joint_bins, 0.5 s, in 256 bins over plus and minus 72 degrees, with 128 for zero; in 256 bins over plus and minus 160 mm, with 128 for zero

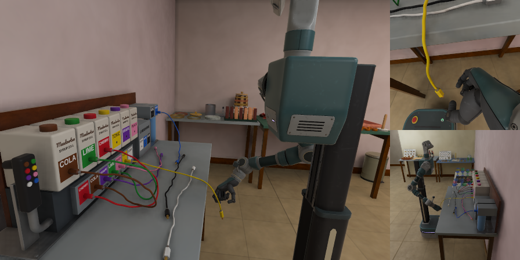R joints -40 12 27 96 74 -54 -17, 206 -271 701, -3 67 -74, 93 -26 -27, 20, tips 17 23 106, 17 71 107, 6 44 74, -10 40 66, -21 39 59. Torso joints 780. Base. Camera 261 660 1290, 10 -97 -23, -99 -11 3

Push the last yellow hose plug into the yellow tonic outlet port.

127 128 113 128 128 148 122 39 128 128 128 128 127 128 128 128 128 128 128 128 128 128 129 128 128 128 128
